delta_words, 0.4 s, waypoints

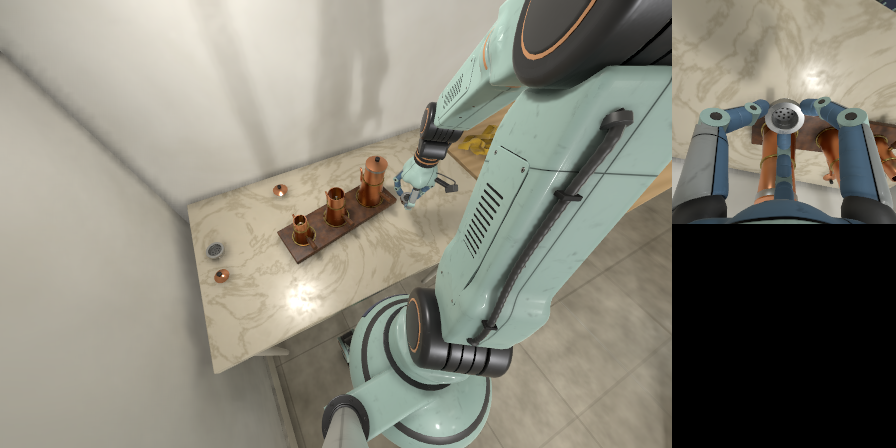R 221 543 420, 0 100 0, -96 0 -27, 40, tips 0 -27 146, 25 14 146, -24 14 146. Base. Camera 701, 0 86 51, 100 0 0

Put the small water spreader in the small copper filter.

R left 153 up 34 near 55 tipaway 0 close 15t500510496i487493495m513493495 B500500500
